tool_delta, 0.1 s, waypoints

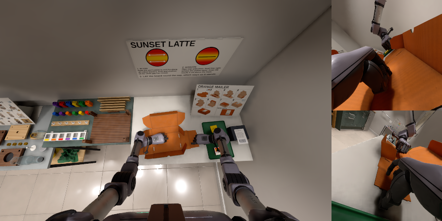R 252 973 96, -19 98 1, -98 -19 1, 30, tips 15 15 108, 24 77 110, 5 44 74, -11 40 66, -27 37 60. L 1 963 115, 51 84 17, -85 53 -9, 0, tips 21 -44 80, 20 -46 124, 5 -44 74, -11 -40 66, -27 -37 60. Base. Camera 976, 0 93 36, 100 0 0

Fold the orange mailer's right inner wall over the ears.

R506512507498500500501t500499501i500501501m500500500r500500500l500500500 L508511509497500500500t500500500i499515492m500500500r500500500l500500501 B500501500
